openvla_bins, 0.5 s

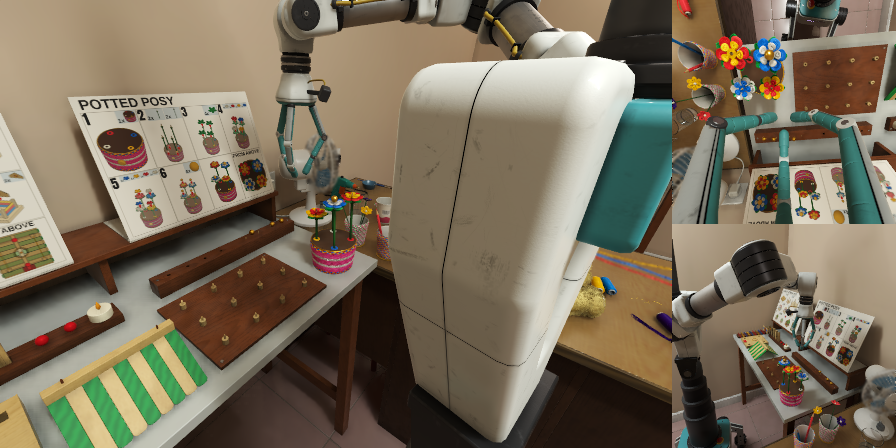R -90 -125 707, -4 89 45, -95 11 -30, 22, tips 0 -18 199, 15 9 199, -15 9 199. Base. Camera 459, 4 -89 -45

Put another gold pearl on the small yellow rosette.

78 136 162 131 71 99 34 128 128 128 128 128 128 128 128 128 128 128 128
